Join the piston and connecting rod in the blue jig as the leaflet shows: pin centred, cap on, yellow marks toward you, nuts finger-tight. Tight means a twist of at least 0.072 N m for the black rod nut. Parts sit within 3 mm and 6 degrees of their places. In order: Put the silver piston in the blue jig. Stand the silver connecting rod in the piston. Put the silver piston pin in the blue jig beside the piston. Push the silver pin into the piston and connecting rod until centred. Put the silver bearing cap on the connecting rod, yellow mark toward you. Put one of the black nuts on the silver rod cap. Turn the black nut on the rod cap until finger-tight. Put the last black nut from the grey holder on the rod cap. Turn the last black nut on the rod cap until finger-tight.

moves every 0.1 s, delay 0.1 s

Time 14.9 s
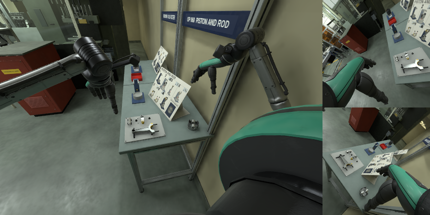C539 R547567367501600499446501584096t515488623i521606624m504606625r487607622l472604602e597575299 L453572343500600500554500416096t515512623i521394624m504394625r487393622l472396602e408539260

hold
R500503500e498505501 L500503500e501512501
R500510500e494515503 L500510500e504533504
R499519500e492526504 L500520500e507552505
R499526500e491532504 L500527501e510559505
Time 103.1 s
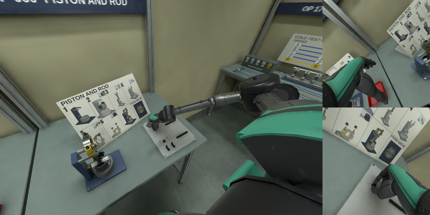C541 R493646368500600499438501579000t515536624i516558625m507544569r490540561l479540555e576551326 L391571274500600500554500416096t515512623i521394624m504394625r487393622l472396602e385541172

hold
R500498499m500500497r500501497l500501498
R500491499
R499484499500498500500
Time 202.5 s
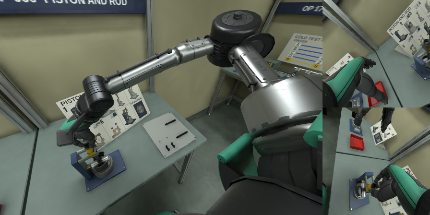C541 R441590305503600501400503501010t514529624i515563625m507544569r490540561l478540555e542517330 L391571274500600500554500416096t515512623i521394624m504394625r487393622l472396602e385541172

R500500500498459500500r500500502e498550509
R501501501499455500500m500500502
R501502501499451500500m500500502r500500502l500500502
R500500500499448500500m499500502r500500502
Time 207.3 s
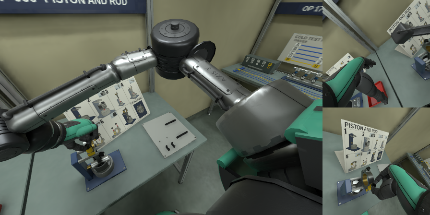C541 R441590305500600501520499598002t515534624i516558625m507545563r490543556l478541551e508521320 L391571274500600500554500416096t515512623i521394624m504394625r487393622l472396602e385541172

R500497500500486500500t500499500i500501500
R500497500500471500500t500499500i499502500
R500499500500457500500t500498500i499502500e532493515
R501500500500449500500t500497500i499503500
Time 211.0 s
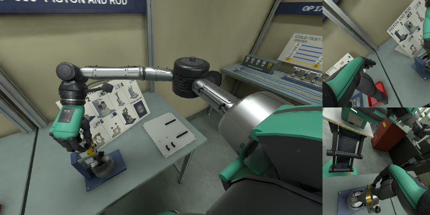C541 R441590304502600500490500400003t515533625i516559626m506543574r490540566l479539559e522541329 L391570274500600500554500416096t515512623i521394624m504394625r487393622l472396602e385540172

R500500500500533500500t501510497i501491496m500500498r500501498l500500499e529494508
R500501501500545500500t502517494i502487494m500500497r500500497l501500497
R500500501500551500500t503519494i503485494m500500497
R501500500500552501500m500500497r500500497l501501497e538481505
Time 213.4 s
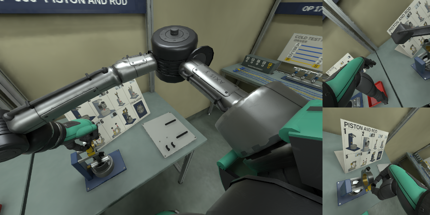C541 R441590305500600501521499598002t515535624i516557625m506545562r490543556l478542551e508524321 L391571274500600500554500416096t515512623i521394624m504394625r487393622l472396602e385541172

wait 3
R500498500
hold
hold
R500498500t503515495i502486494
R500497500500499500500t502507498i501494498
R500497500500494500500t500499500i500501500
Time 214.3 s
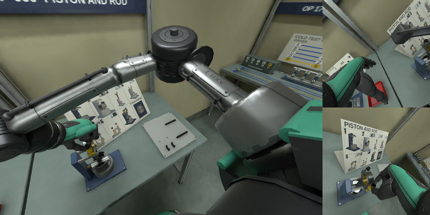C541 R441590305501600501520499598002t516534624i516557625m506545562r490543556l478542551e508524321 L391571274500600500554500416096t515512623i521394624m504394625r487393622l472396602e385541172

R500496500500486500500
R500497500500471500500t500499500i500502500
R500499500499457500500t500498500i500502500e533492515
R501501500499449500500t500496500i500504500
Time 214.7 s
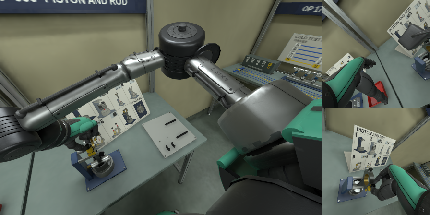C541 R441589305501600501493499600005t516533624i516559626m506545562r490543556l478542551e512522323 L391571274500600500554500416096t515512623i521394624m504394625r487393622l472396602e386541172

R501500500499447500500e547496517
R501500499499447500500t500498500i499503500m500500502r500499502l500499501
R501500499500447500500i499502500m500499507r500498506l501498505e546504512
R501501499500446500500m500499505r500499504l500499504
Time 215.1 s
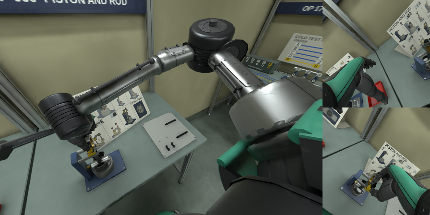C541 R441589305502600500428501570010t515529624i516563626m506545563r490542557l478541551e528520329 L391570274500600500554500416096t515512623i521394624m504394625r487393622l472396602e385540172

R500501500499447500500m500499507r501497504l501498504e535507506
R500500500498450500500m500500505r500498504l501499504e525503503
R500500500498455501500m500500505l501499504
R500500500499457501500r500500502
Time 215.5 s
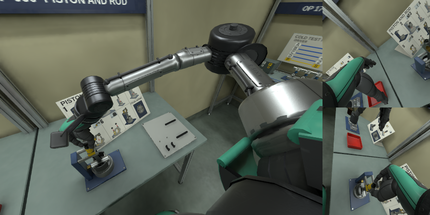C541 R441590304503600500400503506010t515529624i516564626m506543571r490539563l479539557e542523331 L391571274500600500554500416096t515512623i521394624m504394625r487393622l472396602e385541172

R500500500499458500500m500500502r500500502e501529505
R500500500499457500500r500501502l500500501e491538504
R500501500498453499500
R500501500499449499500
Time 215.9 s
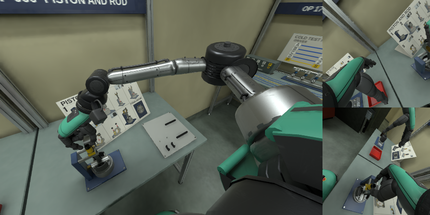C541 R441590304502600501414502449010t515529624i516564626m507543574r490540566l479539559e543532333 L391571274500600500554500416096t515512623i521394624m504394625r487393622l472396602e385541172

R500502500499447500500
R500502499499448500500
R500501499499459500500e464506492
R500500499500472499500
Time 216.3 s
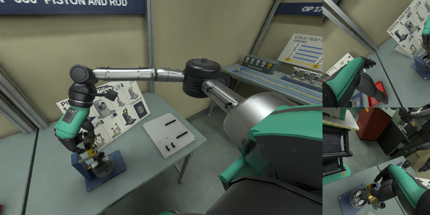C541 R441591304502600500468501405010t515529624i516564626m507543574r490540566l479539560e530542331 L391571274500600500554500416096t515512623i521394624m504394625r487393622l472396602e385541172

R501500501501485499500
R501499501501493500500
R501500501500498500500
hold
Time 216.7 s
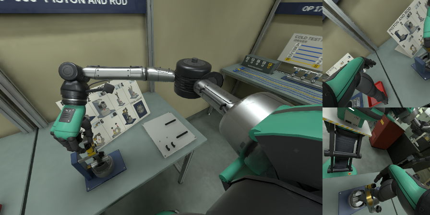C541 R441590305502600501486501401010t515529624i516564626m507543574r490540566l479539560e523542330 L391570274500600500554500416096t515512623i521394624m504394625r487393622l472396602e385541172

hold
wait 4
R499500499t500502500i500497500
R499500499501500500500t499504500i500494500
R499500499501501500500
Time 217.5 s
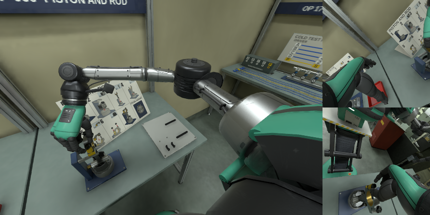C541 R441590304502600500487500401009t515529624i516564626m507543574r490540566l479539560e522542329 L391570274500600500554500416096t515512623i521394624m504394625r487393622l472396602e385541172

R500499500500503500500t500504500i501494500
R500500500500510500500t500504500i501494500
R500500500500520501500t501500500i500498500
R501500500501536501500t501506498i501493497m500500499r500500499l500500499e534494509
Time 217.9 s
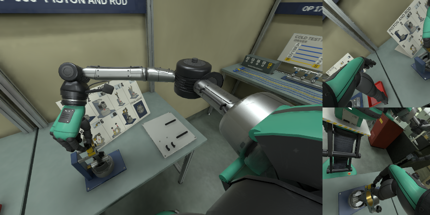C541 R441590304502600501481501402003t515533625i516558626m506543574r490540566l479539560e524542330 L391571274500600500554500416096t515512623i521394624m504394625r487393622l472396602e385541172

R501500501500549501500t502513495i502487494m500500497r500500497l501500497
R501499501500554501500t502518494i503484493e542483507
R500499500500553501500m500500497r500500497l501501497e534472503
R500499499500550501500m500500497r500500497l501500497
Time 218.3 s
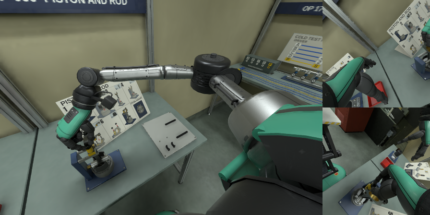C541 R441591304503600501429502429002t515533624i516556625m507544572r490540564l479539557e538538333 L391570274500600500554500416096t515512623i521394624m504394625r487393622l472396602e385540171

R500498499500546501500i502484494m500500497l500500498
R500498499500543501500m500500497r500500497l500500498e503468495
R500499499501543501500
R500499500501543501500t504516495m500500497r500501497l500501498
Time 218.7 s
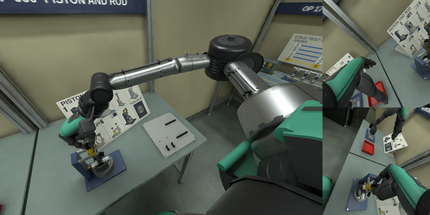C541 R441591305502600500401502487001t513534624i516556625m507544568r490540560l479539555e544526332 L391571274500600500554500416096t515512623i521394624m504394625r487393622l472396602e385541172

R500498500501546501500e482487496
R500498500501551500500
R500498499501557500500m500500497r500501498l500501498e456490490
R500499499501559500500
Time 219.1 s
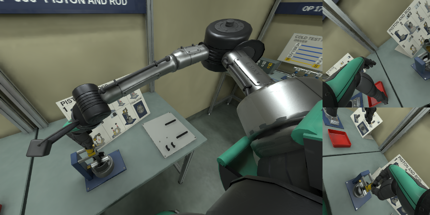C541 R441591305501600499412501548001t514534624i516557626m507544565r490541558l479540553e537520330 L391571274500600500554500416096t515512623i521394624m504394625r487393622l472396602e385541171

R500498499501560500500e447496483
R500498499501560500500m500501499r499502499l500501500
R500498499502555500500
R500498499502543499500e466505484
